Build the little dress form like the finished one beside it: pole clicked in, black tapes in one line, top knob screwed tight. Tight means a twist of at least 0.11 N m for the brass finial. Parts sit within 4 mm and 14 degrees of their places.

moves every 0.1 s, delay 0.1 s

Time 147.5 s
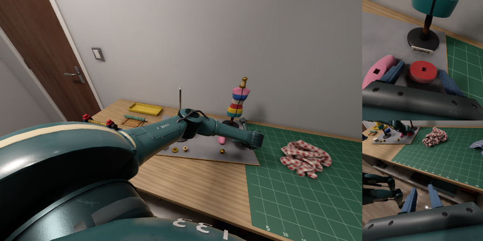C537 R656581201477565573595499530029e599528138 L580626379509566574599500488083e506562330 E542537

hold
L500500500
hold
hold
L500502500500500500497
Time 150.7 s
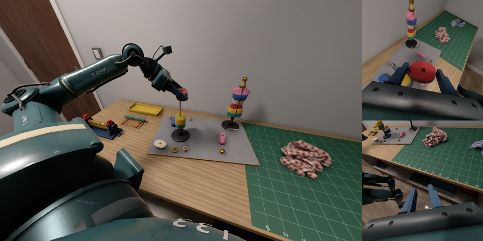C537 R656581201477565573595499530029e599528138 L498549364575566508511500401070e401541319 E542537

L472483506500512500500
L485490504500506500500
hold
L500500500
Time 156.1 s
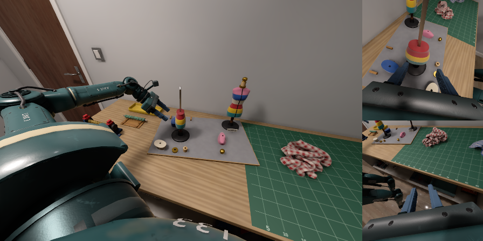C537 R656581201477565573595499530029e599528138 L481589375570571498497500400070e399541317 E542537

L476540477501510508500e495502491
L476539478500510508500
L480532482500508507500
L485524486501506506500
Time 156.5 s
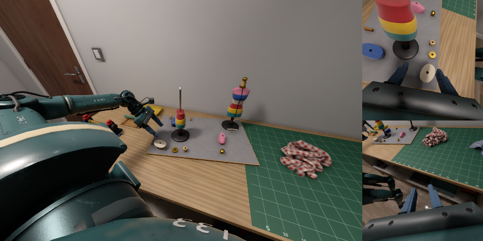C537 R656581201477565573595499530029e599528138 L470608364559580488480500402070e396541312 E542537

L491513492
L497505498500501501500
hold
hold
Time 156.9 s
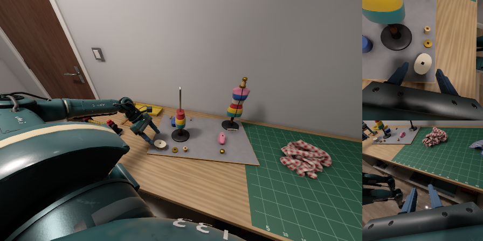C537 R656581201477565573595499530029e599528138 L466613361555582486476500403070e396541312 E542537

L505506499
L509514497
L510517496499499500500
L510517497
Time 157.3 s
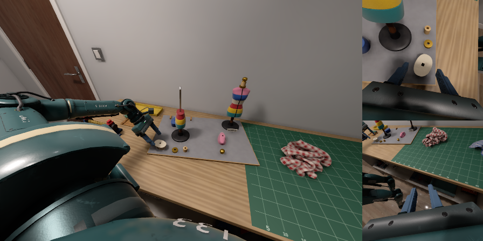C537 R656581201477565573595499530029e599528138 L469617361555582486476500403070e398541314 E542537

L510517497
L510516497
L506510498
hold
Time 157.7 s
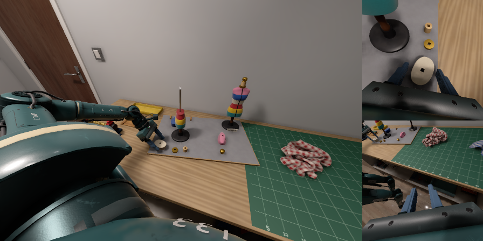C537 R656581201477565573595499530029e599528138 L473623359556582486477499403070e400542318 E542537

hold
L499499500500500500478
hold
L500500500
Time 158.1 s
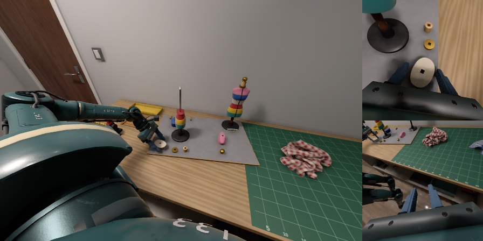C537 R656581201477565573595499530029e599528138 L473624359556582486477499403060e400542318 E542537

hold
hold
hold
L500500500500500500495
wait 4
L501485500
L503469500500499500500
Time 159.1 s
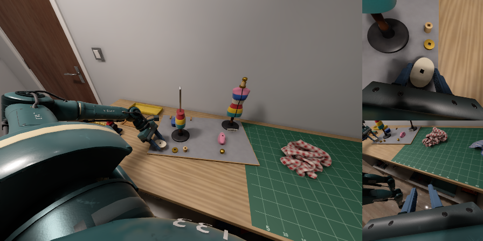C537 R656581201477565573595499530029e599528138 L473623359555582486477499403052e399541317 E542537

L510457499500495500500
L517452498500492500500
L523451498500489500500e494500493
L527453497500486499500e497501496
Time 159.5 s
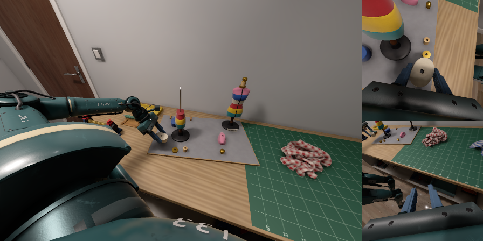C537 R656581201477565573595499530029e599528138 L478604359556582491486499401052e396540313 E542537

L525457498500484499500e499501499
L522462500500483500500
L519466501500482500500
L516468502500481499500
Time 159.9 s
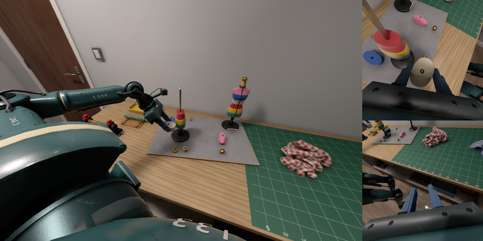C537 R656581201477565573595499530029e599528138 L488586358556583505510500400052e397540313 E542537

L513469503500481499500
L512471503499481499500
L509474504499481500500
L506477505500481500500
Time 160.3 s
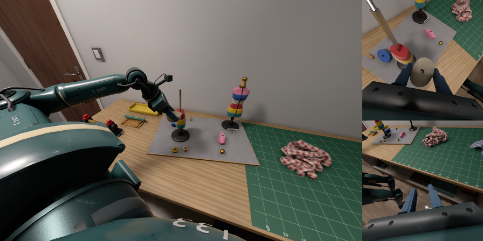C537 R656581201477565573595499530029e599528138 L494573360553582521538500407052e399540317 E542537

L505479505500481500500
L504479505500480500500
L503480506500480500500
L501481506500481499500
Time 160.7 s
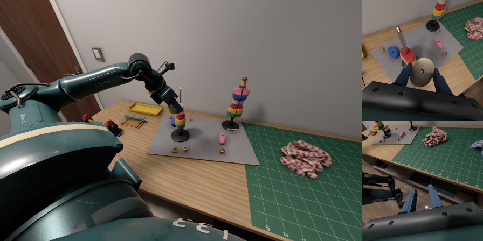C537 R656581201477565573595499530029e599528138 L496564362544582536563501422052e404539322 E542537

L499483506499481499500
L498484505499481500500
L498485505500481500500
L497485506500481500500
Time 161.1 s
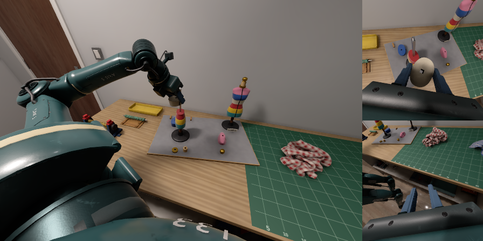C537 R656581201477565573595499530029e599528138 L495557364534582545580500440052e408538326 E542537

L496485506500481500500
L495486505500481500500e516492511
L494488504500481500500
L494490503500480500500
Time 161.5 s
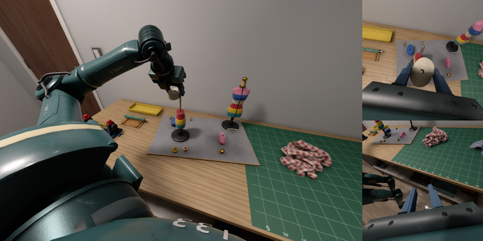C537 R656581201477565573595499530029e599528138 L494551367520582553594500465052e415536332 E542537

L494492502500481501500
L493492503500481501500
L493491503500481500500
L493491502500481500500e513489506
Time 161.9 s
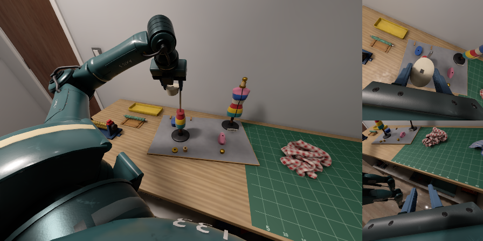C537 R656581201477565573595499530029e599528138 L490547368501582557600500498052e423533337 E542537

L492492501500481500500e508479501
L492492501500482500500e503471496
L495495501500489500500e501480496
hold
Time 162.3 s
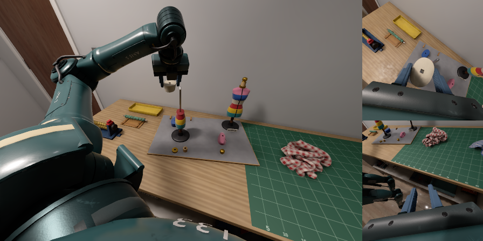C537 R656581201477565573595499530029e599528138 L487543369486582555597500524052e425524337 E542537

hold
L500500500
L501500501
L505500507
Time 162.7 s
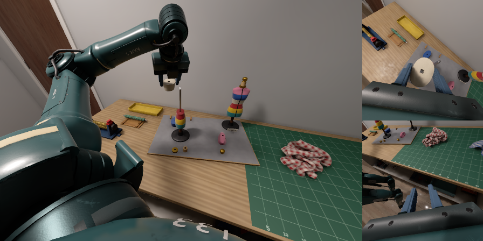C537 R656581201477565573595499530029e599528138 L487543369485582555597500525052e425523337 E542537

L510500514
L515502520
L517503522
L516503521501500499500
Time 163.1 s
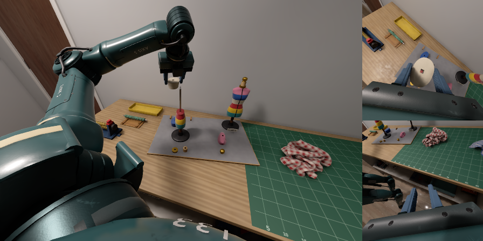C537 R656581201477565573595499530029e599528138 L493544377485583555597501525052e431522339 E542537

L513502517
L510502513
L507503509
L504503506
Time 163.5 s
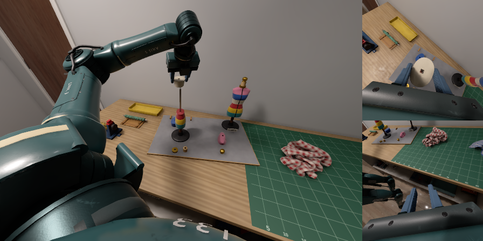C537 R656581201477565573595499530029e599528138 L497545382486582555597499525052e434522340 E542537

L502502504
L501503502
L501505500
L500508499
